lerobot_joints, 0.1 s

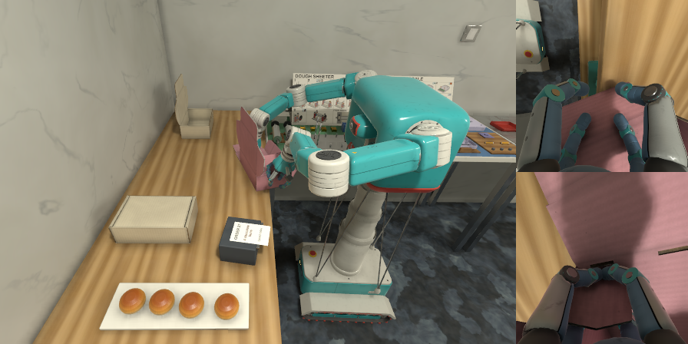R joints 68 32 -66 79 63 -79 -78, 556 -133 17, 22 1 -98, -72 68 -15, 1, tips 0 -7 120, 7 0 122, 0 7 123, -6 0 122. L joints 82 43 -84 114 65 -72 -36, 436 90 67, 29 -11 -95, 61 78 9, 46, tips 0 30 123, 30 0 123, 0 -29 123, -30 0 123. Torso joints 414. Base. Camera 500 903 692, 1 -81 -59, -100 -3 3
{"right_j1.pos": 68.0, "right_j2.pos": 32.5, "right_j3.pos": -66.3, "right_j4.pos": 79.0, "right_j5.pos": 62.7, "right_j6.pos": -79.2, "right_j7.pos": -78.5, "right_grip.pos": 1, "right_thumb_x.pos": 0.0, "right_thumb_y.pos": -7.1, "right_thumb_z.pos": 120.5, "right_index_x.pos": 7.0, "right_index_y.pos": 0.0, "right_index_z.pos": 121.6, "right_middle_x.pos": 0.0, "right_middle_y.pos": 7.0, "right_middle_z.pos": 122.7, "right_ring_x.pos": -6.5, "right_ring_y.pos": 0.0, "right_ring_z.pos": 121.7, "left_j1.pos": 81.6, "left_j2.pos": 43.0, "left_j3.pos": -83.6, "left_j4.pos": 114.4, "left_j5.pos": 65.4, "left_j6.pos": -71.9, "left_j7.pos": -36.1, "left_grip.pos": 36, "left_thumb_x.pos": 0.0, "left_thumb_y.pos": 30.0, "left_thumb_z.pos": 123.4, "left_index_x.pos": 29.5, "left_index_y.pos": 0.0, "left_index_z.pos": 123.2, "left_middle_x.pos": 0.0, "left_middle_y.pos": -29.3, "left_middle_z.pos": 123.3, "left_ring_x.pos": -30.5, "left_ring_y.pos": 0.0, "left_ring_z.pos": 123.3, "t1.pos": 413.8, "forward.pos": 0.0, "left.pos": 0.0, "turn_left.pos": 0.0}

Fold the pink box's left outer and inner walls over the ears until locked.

{"right_j1.pos": 67.4, "right_j2.pos": 31.3, "right_j3.pos": -66.9, "right_j4.pos": 77.1, "right_j5.pos": 63.0, "right_j6.pos": -78.2, "right_j7.pos": -80.0, "right_grip.pos": 0, "right_thumb_x.pos": 0.0, "right_thumb_y.pos": 14.3, "right_thumb_z.pos": 104.4, "right_index_x.pos": -25.0, "right_index_y.pos": 0.0, "right_index_z.pos": 92.3, "right_middle_x.pos": 0.0, "right_middle_y.pos": -27.5, "right_middle_z.pos": 90.3, "right_ring_x.pos": 26.3, "right_ring_y.pos": 0.0, "right_ring_z.pos": 91.1, "left_j1.pos": 81.5, "left_j2.pos": 43.6, "left_j3.pos": -83.6, "left_j4.pos": 116.9, "left_j5.pos": 63.2, "left_j6.pos": -71.8, "left_j7.pos": -34.7, "left_grip.pos": 43, "left_thumb_x.pos": 0.0, "left_thumb_y.pos": 36.0, "left_thumb_z.pos": 123.4, "left_index_x.pos": 36.5, "left_index_y.pos": 0.0, "left_index_z.pos": 123.2, "left_middle_x.pos": 0.0, "left_middle_y.pos": -36.2, "left_middle_z.pos": 123.3, "left_ring_x.pos": -54.3, "left_ring_y.pos": 0.0, "left_ring_z.pos": 123.4, "t1.pos": 413.2, "forward.pos": 0.0, "left.pos": 0.0, "turn_left.pos": 0.0}
